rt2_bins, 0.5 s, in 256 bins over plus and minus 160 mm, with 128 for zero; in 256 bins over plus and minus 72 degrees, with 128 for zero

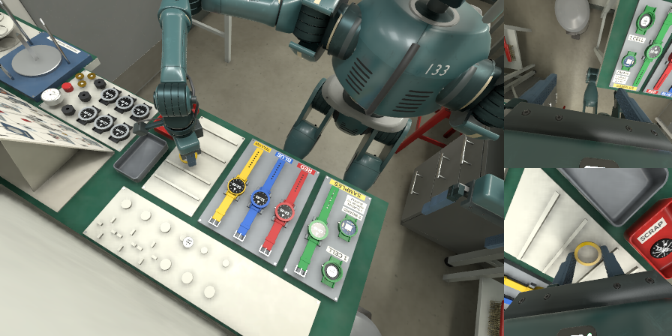R 430 -350 13, -1 0 -100, -54 -84 1, 47. L 343 232 179, 0 0 -100, 0 -100 0, 110. Base. Camera 676 -68 622, -44 -17 -88, -51 85 9

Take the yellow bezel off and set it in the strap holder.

0 128 127 124 128 128 128 111 128 128 128 128 128 128 0 128 128 128
